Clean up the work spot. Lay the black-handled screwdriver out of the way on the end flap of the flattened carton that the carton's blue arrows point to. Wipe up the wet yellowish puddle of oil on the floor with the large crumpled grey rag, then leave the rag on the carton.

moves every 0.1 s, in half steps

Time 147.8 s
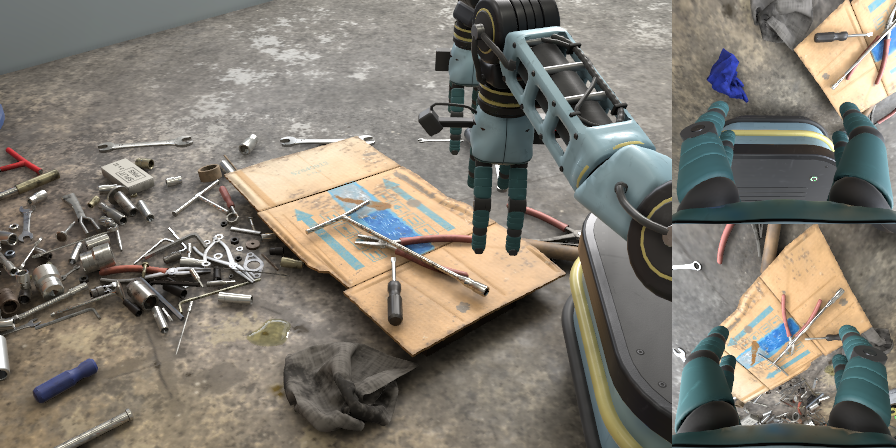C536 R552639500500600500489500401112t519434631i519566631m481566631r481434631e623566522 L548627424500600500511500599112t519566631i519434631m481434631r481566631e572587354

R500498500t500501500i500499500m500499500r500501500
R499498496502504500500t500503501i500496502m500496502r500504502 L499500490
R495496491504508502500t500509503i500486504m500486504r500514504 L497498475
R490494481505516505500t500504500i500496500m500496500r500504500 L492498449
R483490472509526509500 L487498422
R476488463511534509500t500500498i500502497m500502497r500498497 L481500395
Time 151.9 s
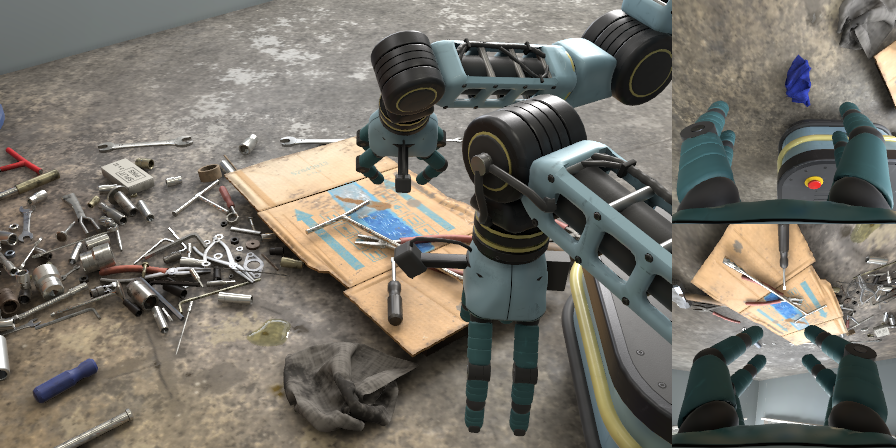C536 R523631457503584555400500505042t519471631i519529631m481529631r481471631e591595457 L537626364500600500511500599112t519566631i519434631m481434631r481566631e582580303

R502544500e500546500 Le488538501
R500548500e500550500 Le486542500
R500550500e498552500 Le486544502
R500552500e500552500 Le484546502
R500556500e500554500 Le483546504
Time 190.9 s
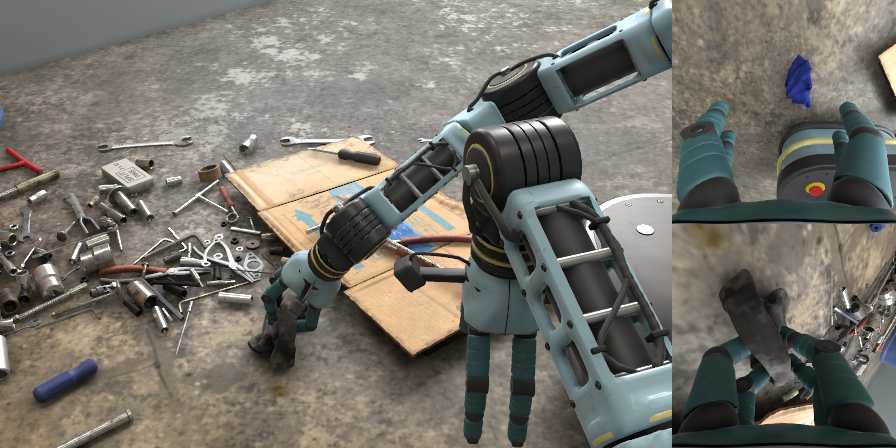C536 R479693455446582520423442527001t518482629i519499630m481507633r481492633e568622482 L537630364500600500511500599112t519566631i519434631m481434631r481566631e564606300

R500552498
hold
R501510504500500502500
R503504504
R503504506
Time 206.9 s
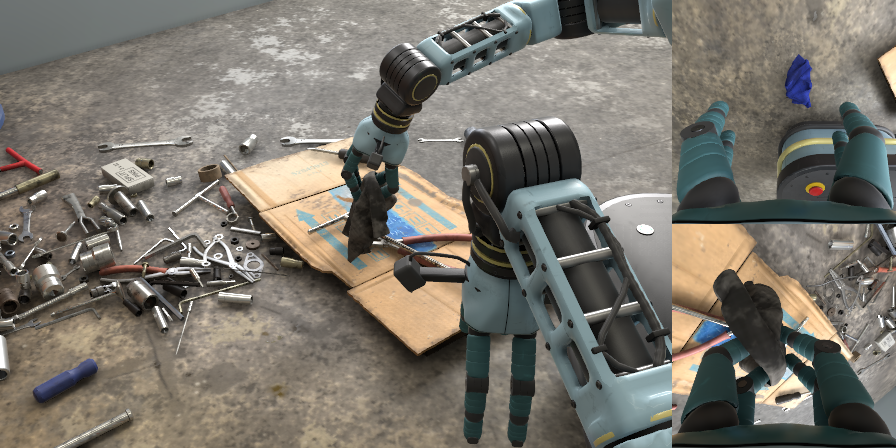C536 R513665499470595511407469519001t518482629i519499630m481507632r481492633e597600526 L537630364500600500511500599112t519566631i519434631m481434631r481566631e564606300

R589492616496490469500
R585492613496490469500
R573492598495492473500
R557494576497494477500
R536496549
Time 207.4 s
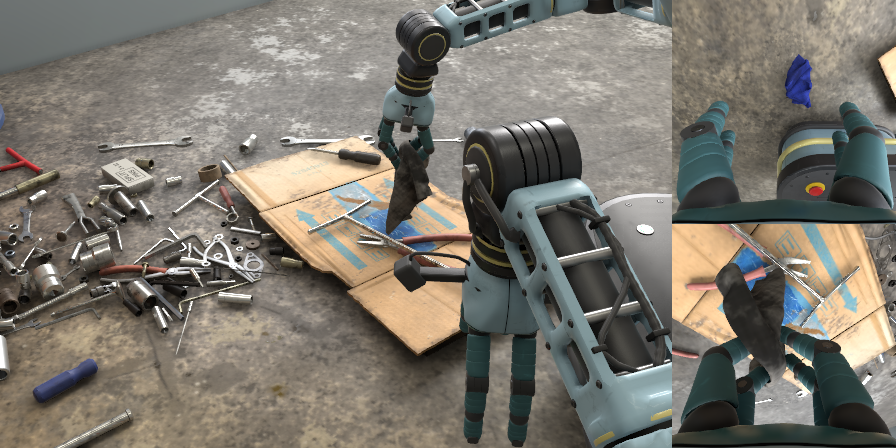C536 R529664520488599506402488513001t518481630i519498630m481507632r481492633e609593531 L537630364500600500511500599112t519566631i519434631m481434631r481566631e564606300

Rt500517493i500474480m500466477r500535476
Rt500511496i500481488m500474485r500527484
Rt500507498i500487492m500480489r500522489
Rt500508498
hold
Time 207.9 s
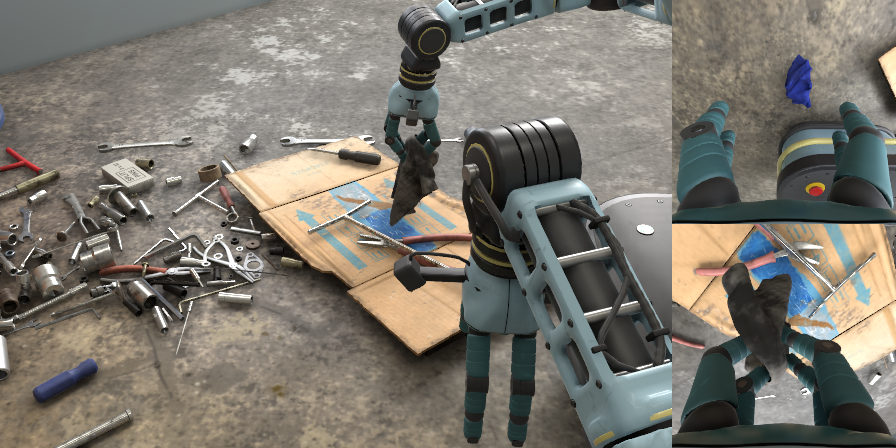C536 R532664523491599506401491513001t518481630i519498630m481507633r481492633e610592531 L537630364500600500511500599112t519566631i519434631m481434631r481566631e564606300

hold
hold
hold
R502510502
R505524505
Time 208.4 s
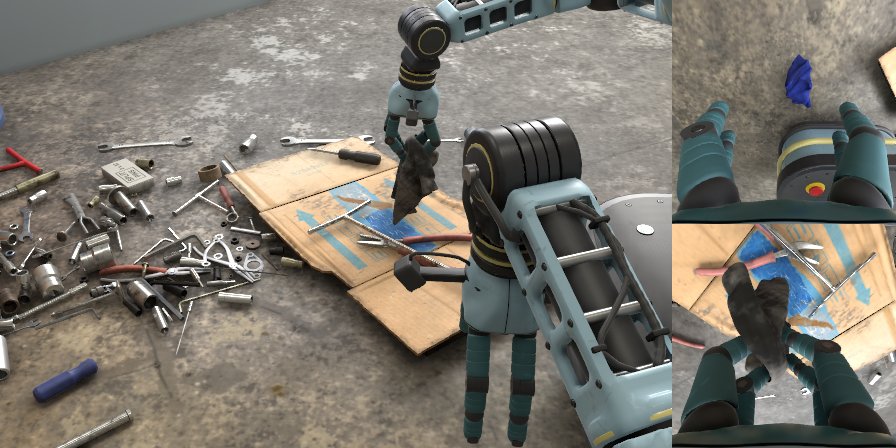C536 R532664523491599506401491513001t518481630i519498630m481507633r481492633e610592531 L537630364500600500511500599112t519566631i519434631m481434631r481566631e564606300

R511548511
R514570516
R516586520
R516594520t500511497i500483490m500476487r500525487
R514586516t500513495i500480487m500473484r500529483e485518494
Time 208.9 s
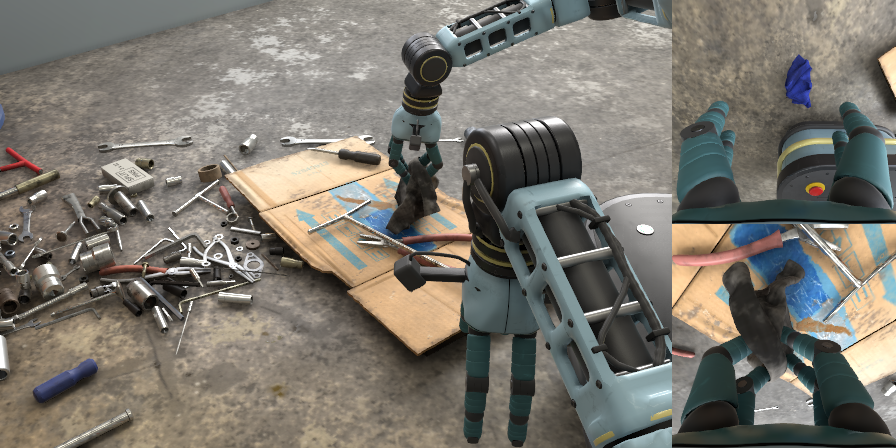C536 R534678526492599506401491513001t518481630i519498630m481507633r481492633e610596530 L537630364500600500511500599112t519566631i519434631m481434631r481566631e564606300

R511574511t500515494i500477484m500470481r500532480e485516494
R505550507t500517493i500474481m500467478r500534477e489514495
R503532504t500518493m500466478r500535477
R502516500t500513495i500484488m500476485r500525484
Rt500505499i500505498m500497495r500504495
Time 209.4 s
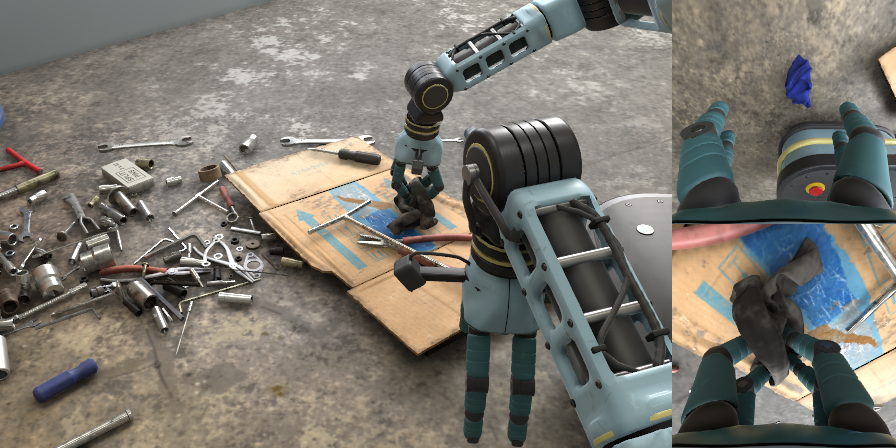C536 R536689528492599506401491513001t518481630i519498630m481507632r481492633e608598529 L537630364500600500511500599112t519566631i519434631m481434631r481566631e564606300

Rt500499501i500521501m500512498r500489498
Rt500497502i500523502m500515499r500486499
Rt500495502i500521501m500517500r500484500
Rt500497501i500510501m500508501r500492501
Rt500499500i500503500r500498500
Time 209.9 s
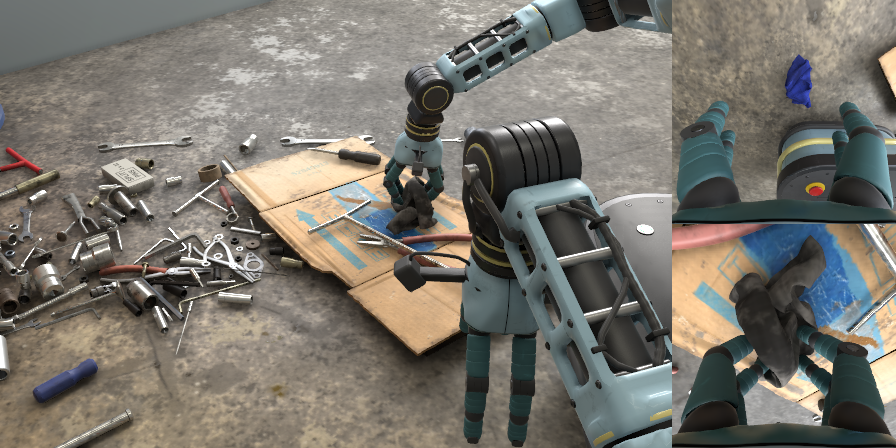C536 R536690528491599506401491513027t518479631i519522631m481522631r481478631e608599529 L537630364500600500511500599112t519566631i519434631m481434631r481566631e564606300

Rt500495500i500504500m500504500r500496500
R500492500m500504500
R500482500t500495500i500505500m500505500r500494500
R500468500t500493500i500507500m500507500r500493500
R502452500t500495500
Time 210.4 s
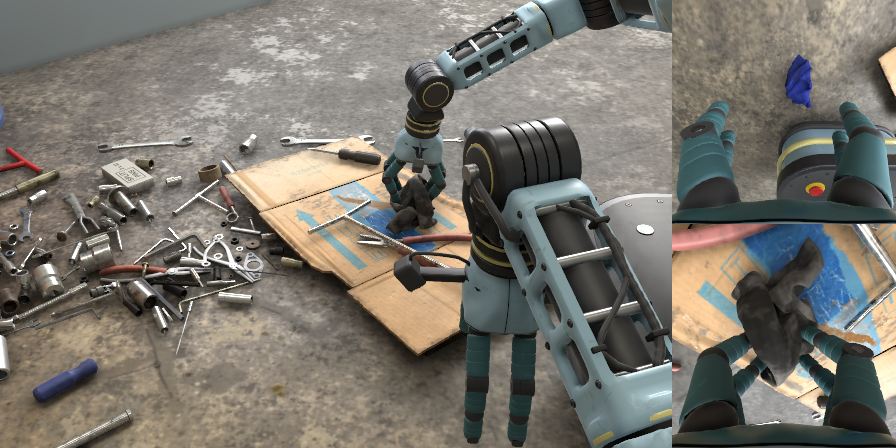C536 R536687528491599506401491513038t518473631i519527631m481527631r481473631e608598530 L537630364500600500511500599112t519566631i519434631m481434631r481566631e564606300

R506432499t500490500i500510500m500510500r500490500
R512412499t500495500i500505500m500505500r500495500
R518396498t500492500i500508500m500508500r500491500
R525392497m500506500
R523406497
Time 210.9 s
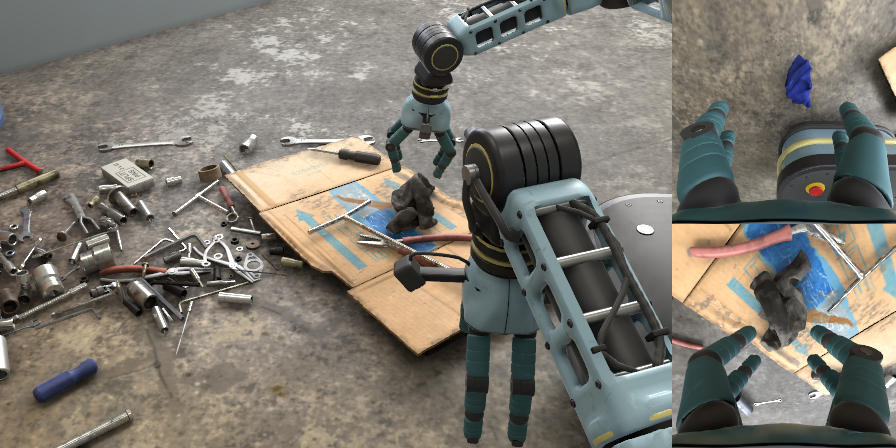C536 R538672528491599507401490512056t518463631i519535631m481535631r481465631e615590532 L537630364500600500511500599112t519566631i519434631m481434631r481566631e564606300

R518430498
R510460499
Ri500501500
hold
hold
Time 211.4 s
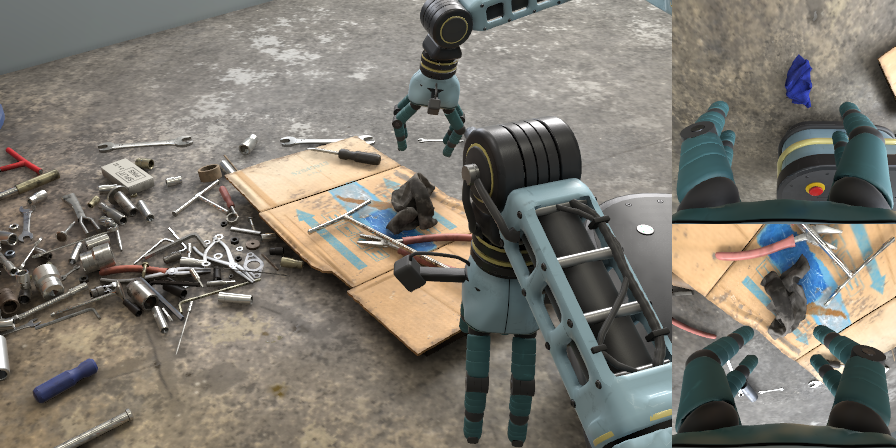C536 R541661527491599506401491513061t518461631i519539631m481539631r481461631e619586533 L537630364500600500511500599112t519566631i519434631m481434631r481566631e564606300

hold
hold
hold
hold
hold
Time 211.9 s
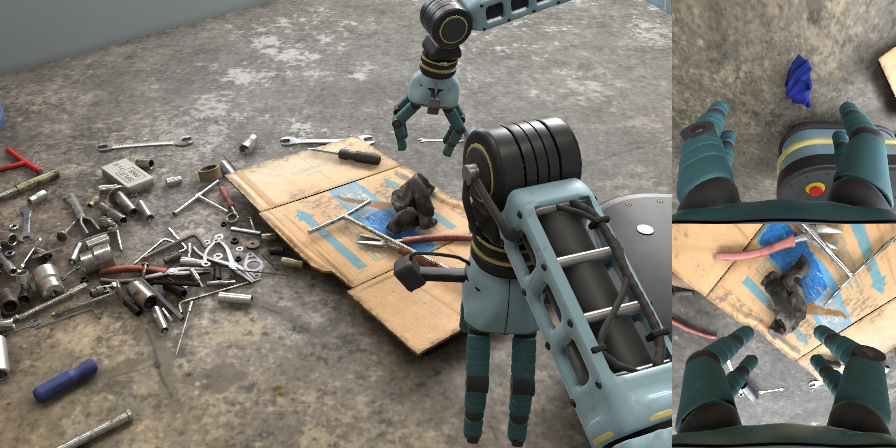C536 R541661527491599506401491513061t518461631i519539631m481539631r481461631e619587533 L537630364500600500511500599112t519566631i519434631m481434631r481566631e564606300

hold
hold
hold
hold
hold
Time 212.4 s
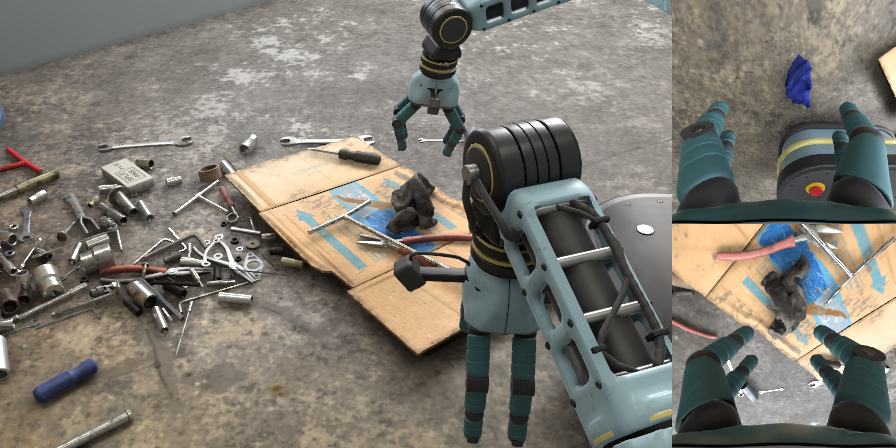C536 R541661527491599506401491513061t518461631i519539631m481539631r481461631e619587533 L537630364500600500511500599112t519566631i519434631m481434631r481566631e564606300

hold
hold
hold
hold
hold
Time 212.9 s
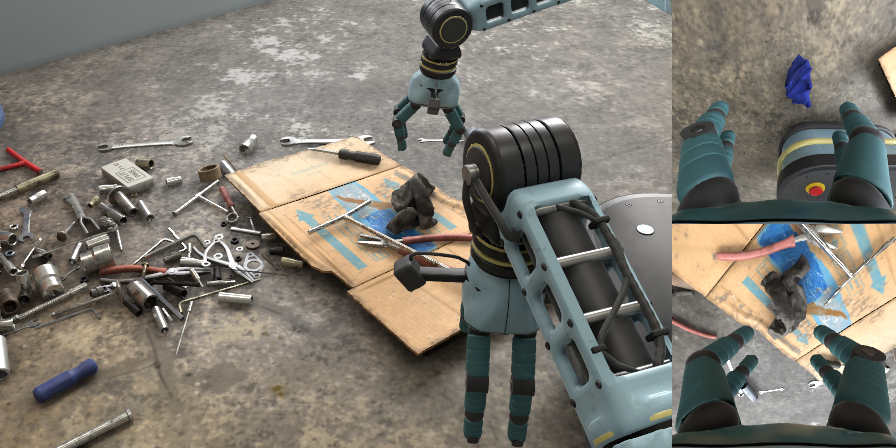C536 R541661527491599506401491513061t518461631i519539631m481539631r481461631e619587533 L537630364500600500511500599112t519566631i519434631m481434631r481566631e564606300

done
